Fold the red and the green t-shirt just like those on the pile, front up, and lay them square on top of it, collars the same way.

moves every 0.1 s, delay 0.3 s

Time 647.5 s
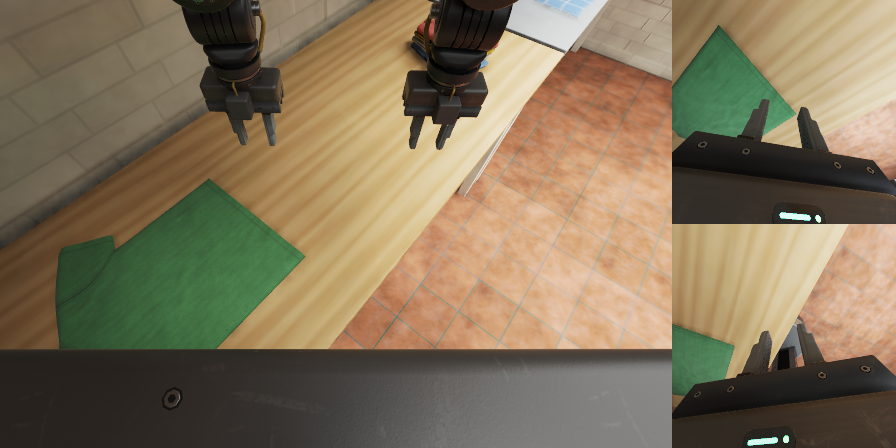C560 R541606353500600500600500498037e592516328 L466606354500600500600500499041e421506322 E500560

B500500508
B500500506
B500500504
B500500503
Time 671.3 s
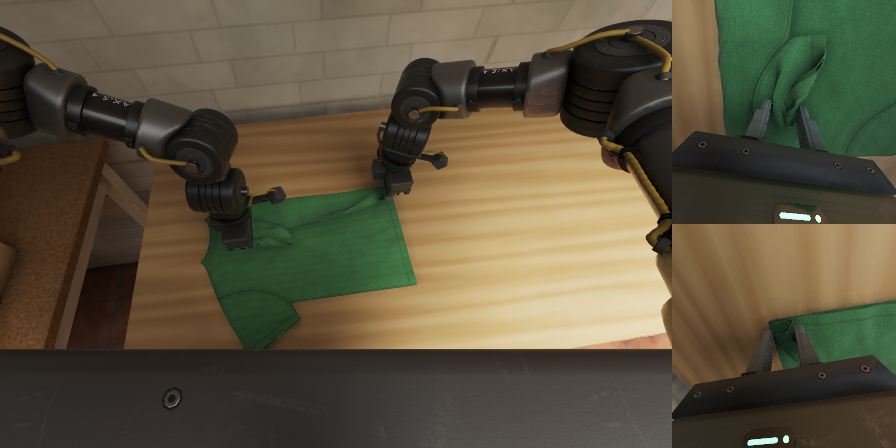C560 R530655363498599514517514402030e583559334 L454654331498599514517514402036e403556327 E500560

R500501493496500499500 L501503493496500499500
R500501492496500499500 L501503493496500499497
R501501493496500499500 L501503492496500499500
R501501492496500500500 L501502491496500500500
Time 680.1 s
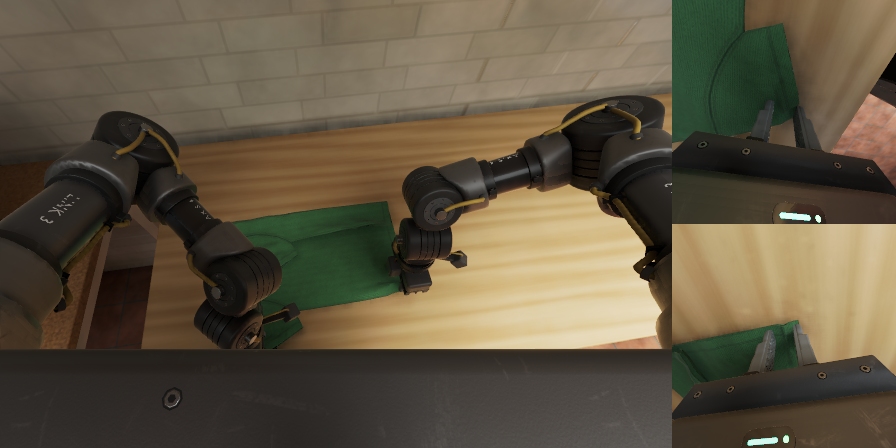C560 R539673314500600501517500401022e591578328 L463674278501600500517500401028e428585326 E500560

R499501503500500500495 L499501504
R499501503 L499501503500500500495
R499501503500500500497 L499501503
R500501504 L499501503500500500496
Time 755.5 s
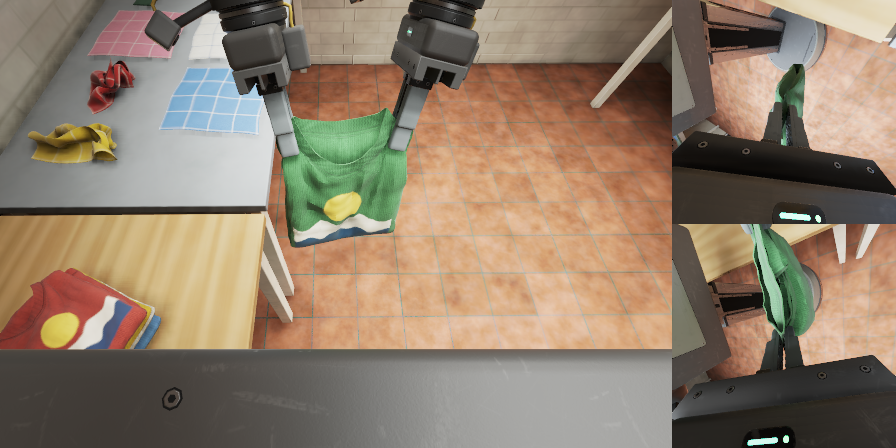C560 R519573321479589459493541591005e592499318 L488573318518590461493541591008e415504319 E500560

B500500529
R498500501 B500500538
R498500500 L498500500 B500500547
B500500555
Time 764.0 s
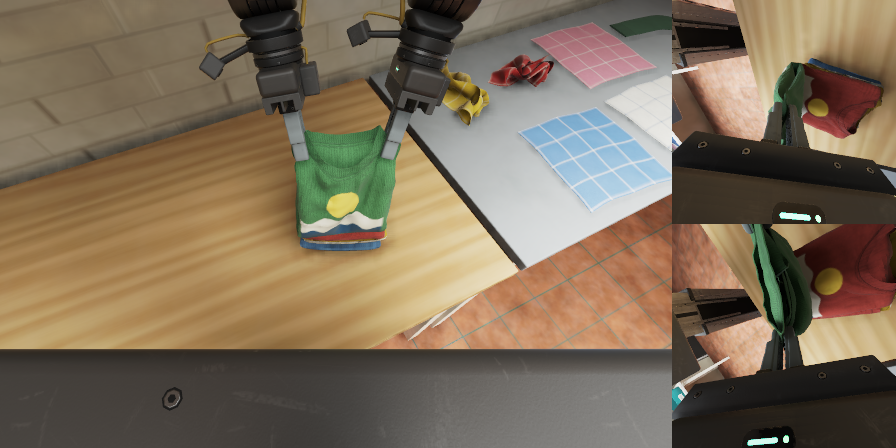C560 R520593336477589460497541591005e586511326 L488593335517590460497541591008e425515327 E500560

R499506515 L499506515
R499504513 L499504512
R499503509 L499503510
R500502506 L500502507
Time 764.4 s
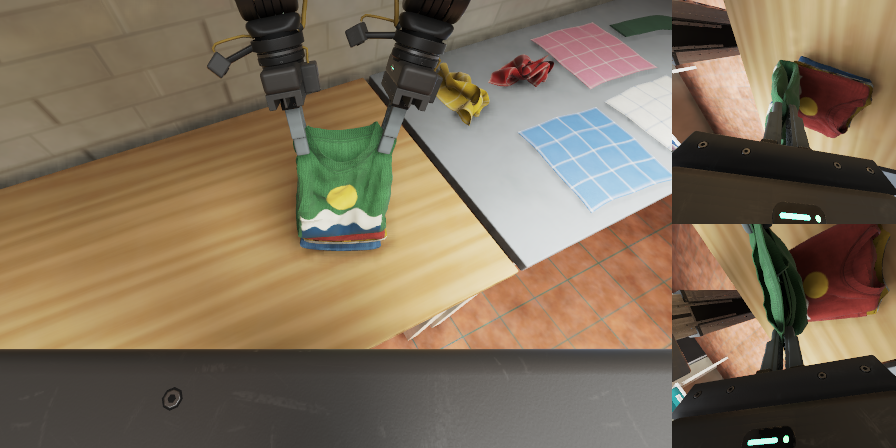C560 R519596343477589459497541591005e582513328 L488596341517590460497541591008e429516328 E500560

R500501504 L500501504
hold
hold
hold
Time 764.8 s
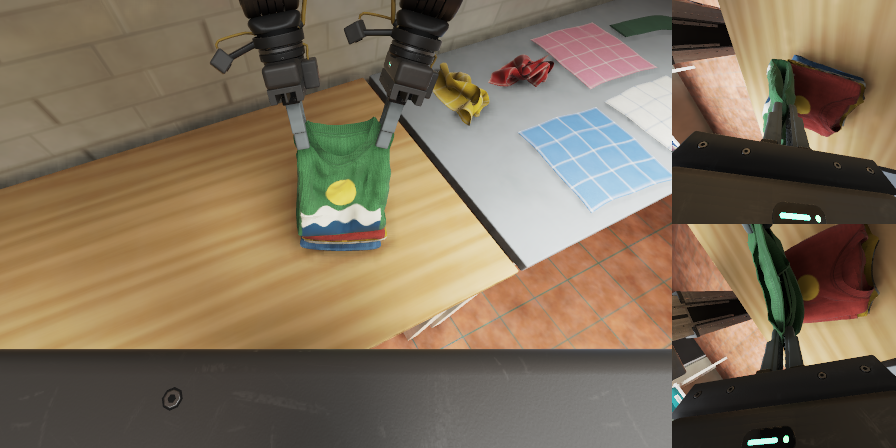C560 R519598346477589460497541591005e580513329 L488598344517590460497541591008e431517328 E500560

hold
hold
L500499500
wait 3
R500501501 L500501501
R500502503 L500502502
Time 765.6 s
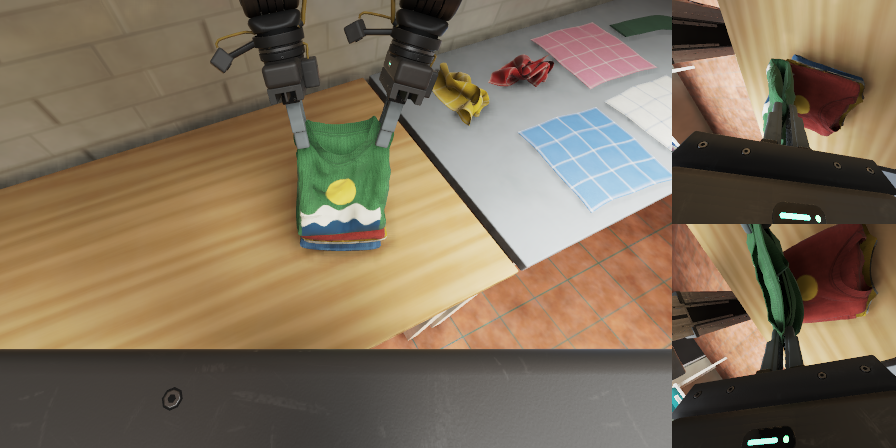C560 R519598346477589460497541591005e580513329 L488597345517590461497541591008e431517328 E500560

R500504505 L500504504
R499506507 L499506506
R499509509 L499509509
R499511510 L499511511
R499513512 L499513513
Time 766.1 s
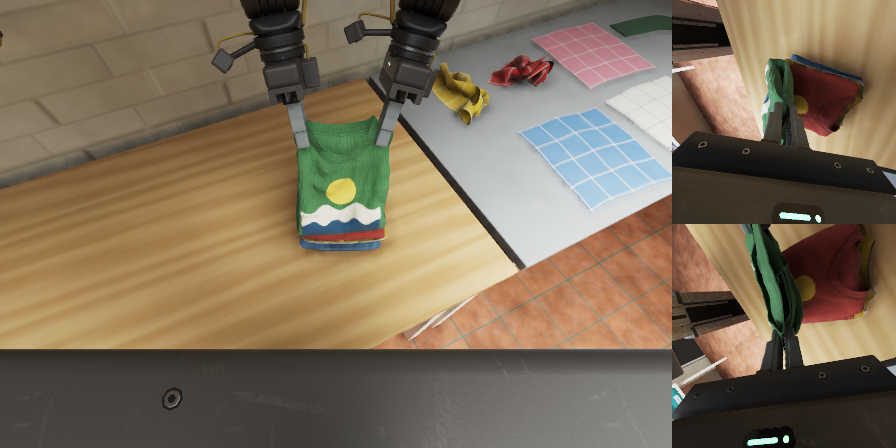C560 R519599348477589460497541591005e578514329 L488599346517590460497541591008e432518329 E500560

R500514514 L499514513
R500515513 L500515513
R500516512 L500516512
R499516511 L500516511
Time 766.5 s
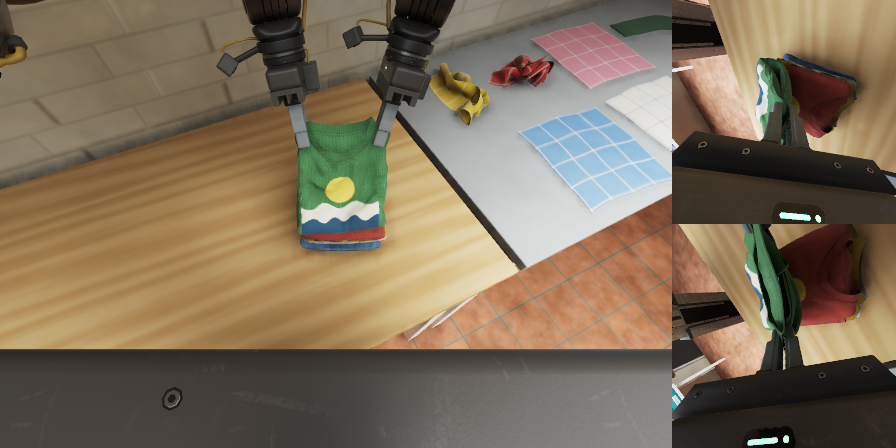C560 R519604352477589460497541591005e574518331 L487604351517590460497541591008e436521330 E500560

R499516511 L499516511
R499516510 L499516510
R500517509 L499517509
R500518508 L500517508
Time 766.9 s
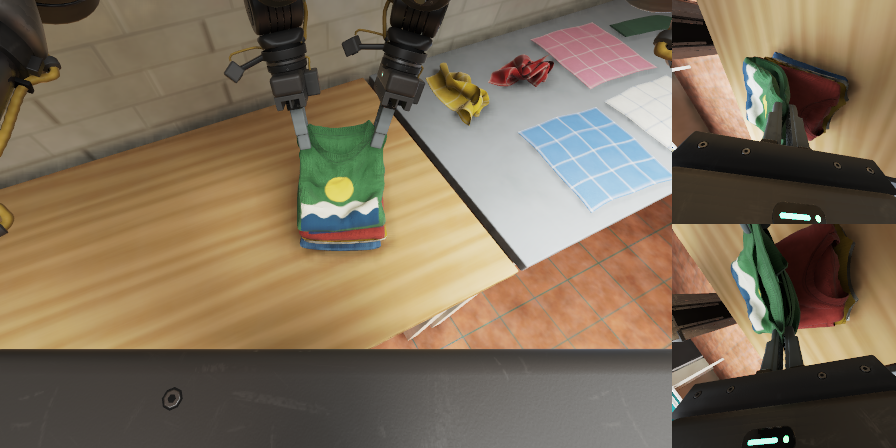C560 R518610357477589460497541591005e569523333 L487610356517590460497541591008e441526331 E500560

R500517508 L500518508
R500518508 L500518508
R499518507 L500518507
R500518506 L500517506
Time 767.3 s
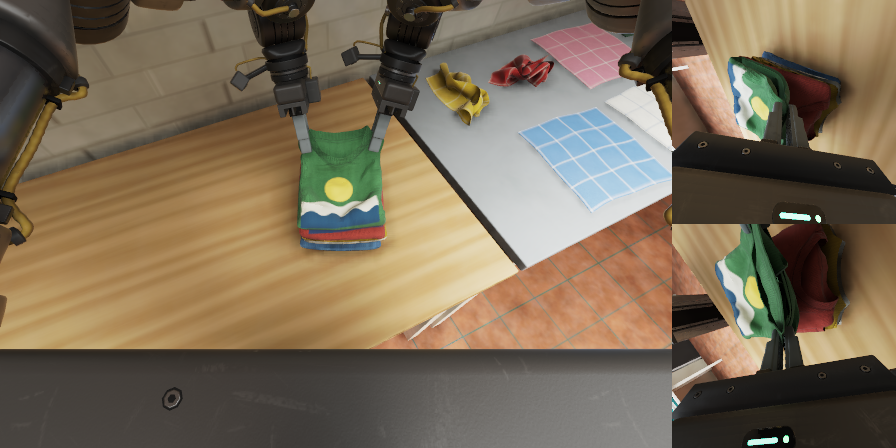C560 R518617361477589459497541591005e565528334 L487617359517590460497541591008e445531332 E500560

R500516505 L500516505
R500514504 L500514504
R500510503 L500511503
R500507502 L500508502500499500500
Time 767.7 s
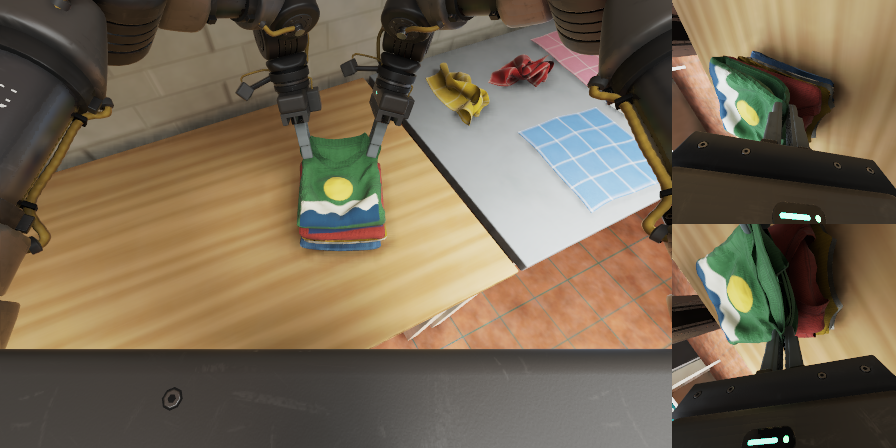C560 R518625363477589459497541591005e562534335 L487624362517590460497541591008e449537332 E500560

R500505501 L500505501
hold
hold
hold
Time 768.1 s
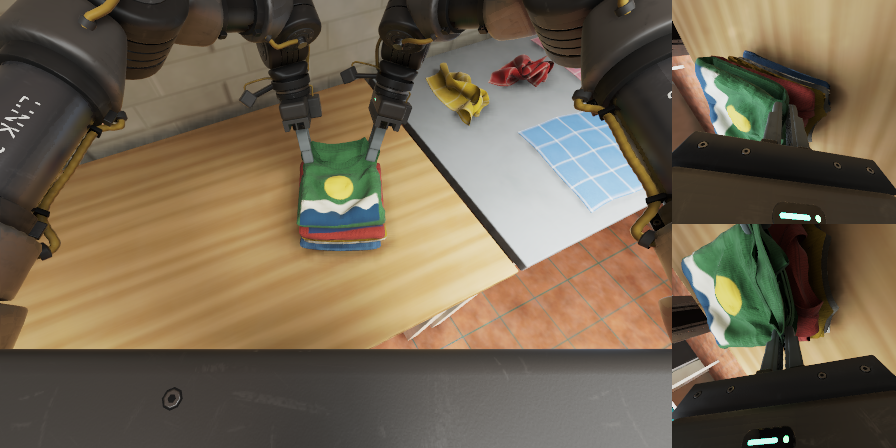C560 R518628364477589460497541591005e561537335 L487628363517590460497541591008e450540333 E500560

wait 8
R500500500500499500500
hold
hold
hold
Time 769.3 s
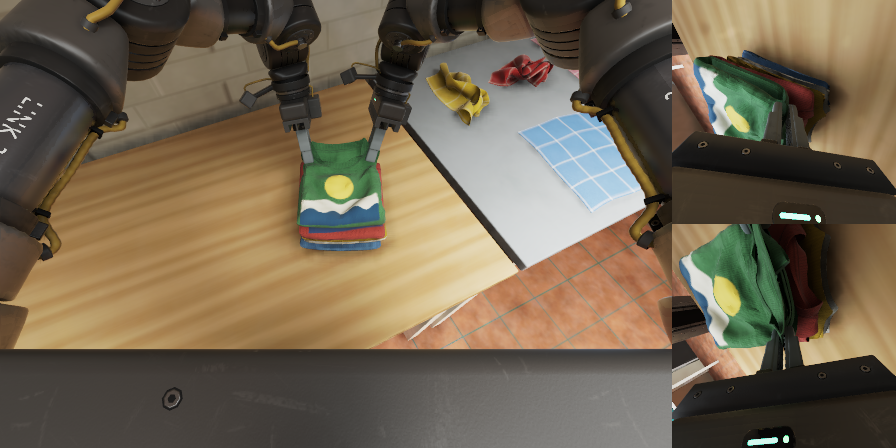C560 R518628364477589460497541591005e560537335 L487628363517590460497541591008e450540333 E500560

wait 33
R500501500503500500510 L500502500502500500510
R500502501506500500513 L500503500505500500500
R500502503508500501500 L499503501507499501500e481491502
R500501503510499501511 L499501503509499501514
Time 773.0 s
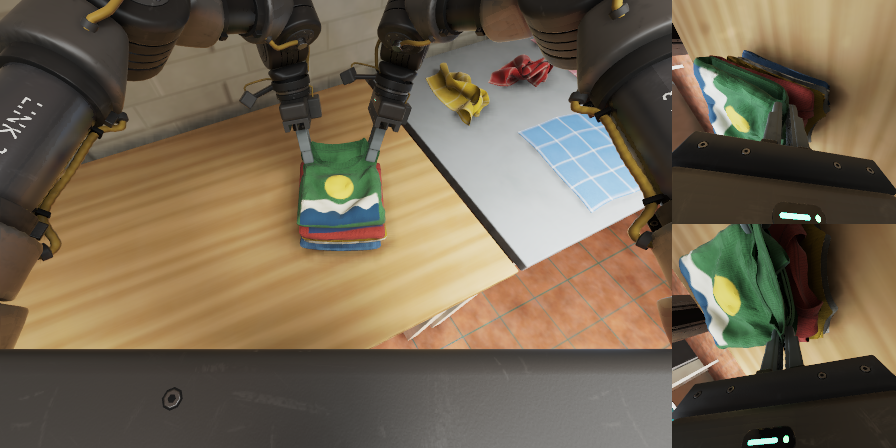C560 R518628364478589460496540592005e561537335 L487628363517590461497540592008e450540333 E500560

R500501503511499500500 L500500504511499500500
R500500503512500500506 L501500504511500500506
R500500504512500501500 L500500504512499500500
R500500504512500501506 L500500504512499500506
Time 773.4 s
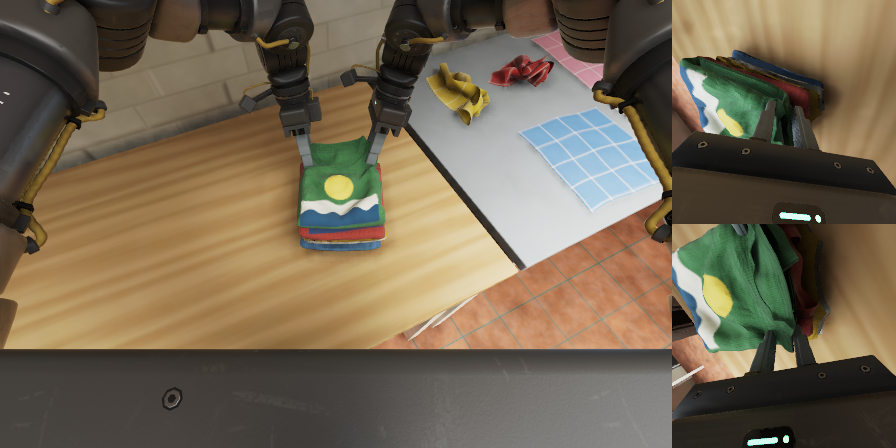C560 R518629366477593472495527596024e567534335 L486629364517595472496529596024e442537333 E500560

R500500504509500500500 L500500504509500500500
R499500503505500500506 L500500504505500500506
R500500504502500500500 L500501504502500500500
R500501504502500500506 L499501504502500500506
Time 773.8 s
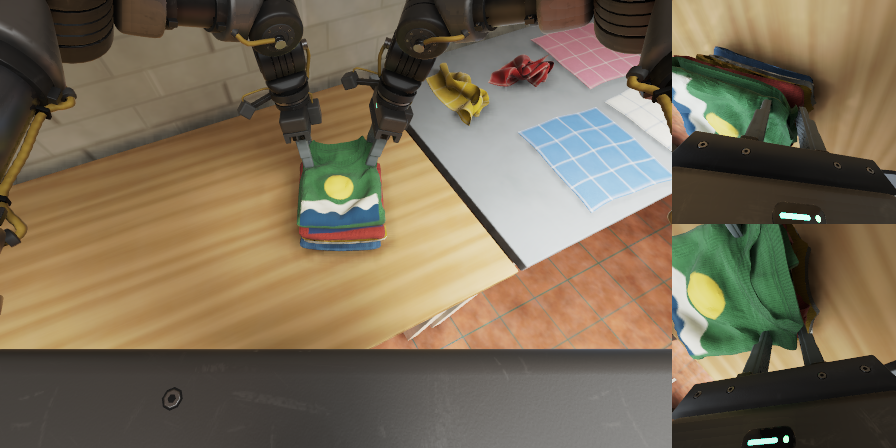C560 R518629367476596487495512599036e574532335 L486629366516598487495514599036e435535333 E500560

R500501504 L500501503
R500501503501500500506 L500500503502500500506
R500500503501500500500 L500500503
R500500503501500500506 L499500503501500500506
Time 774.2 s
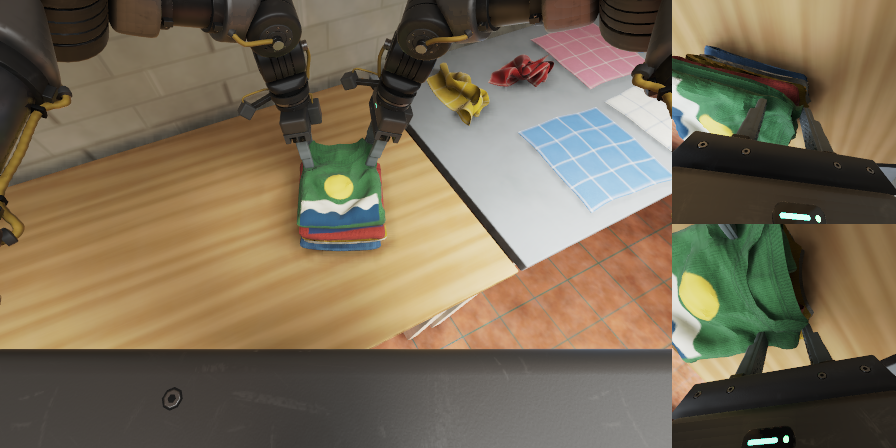C560 R518629369476597490495509599048e574532334 L486630367516598490495511599048e435535333 E500560

R500500504501500500500 L500501504
R500501504501500500506 L500501504501500500506
R500501504 L500501504
R500501503501500500500 L499500503501500500500
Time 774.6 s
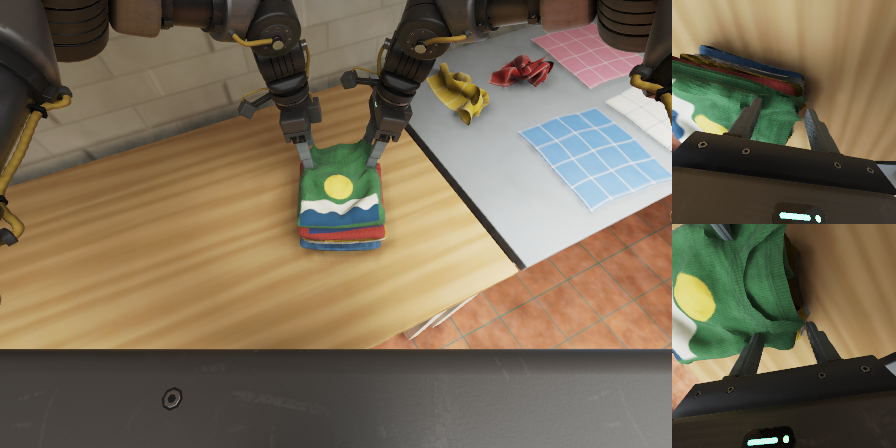C560 R518629370476597491495508600060e573532335 L486630369516598491495509599060e435535333 E500560

hold
hold
R500499500
hold
